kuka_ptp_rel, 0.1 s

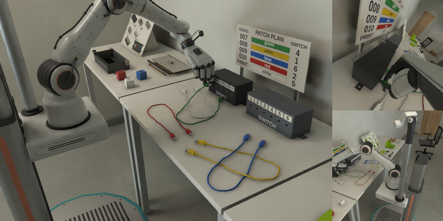R joints -18 44 78 -66 79 103, 739 60 63, 13 -2 -99, 9 -99 3, 0, tips 20 51 176, 25 80 178, 10 64 89, -14 61 79, -31 59 72. Torso joints 488. Base. Camera -31 -1128 663, 36 81 -47, 89 -44 -7

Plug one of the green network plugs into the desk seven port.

PTP_REL {A1 -0.03, A2 -0.41, A3 0.73, A4 0.01, A5 -0.28, A6 0.37}
